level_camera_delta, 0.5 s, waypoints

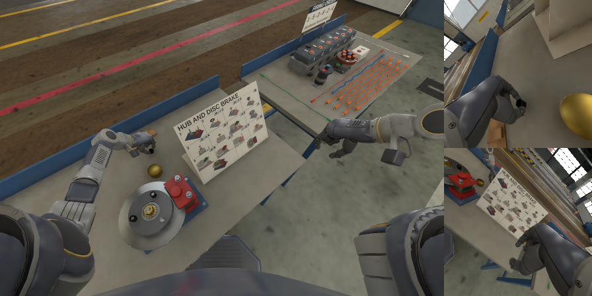R 309 445 277, 0 100 0, -71 0 71, 16, tips 15 25 124, 15 69 125, 6 44 74, -10 40 66, -22 39 59. L -352 733 456, 0 100 0, -54 0 -84, 4, tips 15 -33 124, 15 -62 125, 6 -44 66, -10 -41 58, -21 -40 53. Base. Head 0 57. Camera 757, 0 84 54, 100 0 0

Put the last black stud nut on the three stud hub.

R500500500500500500499t500500500i500501500m500500500r500500500l501501499 L563442433500555500496t502482493i503517493m500499497r499499499l500500500 B500501500
